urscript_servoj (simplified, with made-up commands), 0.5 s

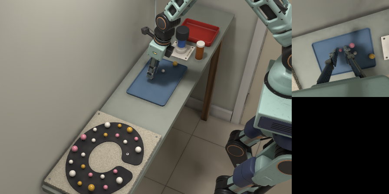R joints -6 38 -14 114 25 18 -21, 527 -46 47, 20 -2 -98, -11 -99 0, 25. Torso joints 391. Base. Camera 164 1004 1108, 24 -63 -74, -94 -35 0
servoj([-0.1065, 0.6638, -0.2357, 1.9962, 0.4409, 0.3161, -0.3631])
rq_move(209)
set_torso([0.391])
set_base([0.000, 0.000, 0.0000])

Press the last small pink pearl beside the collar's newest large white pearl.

servoj([-0.0837, 0.6983, -0.2074, 1.9914, 0.4530, 0.2803, -0.3763])
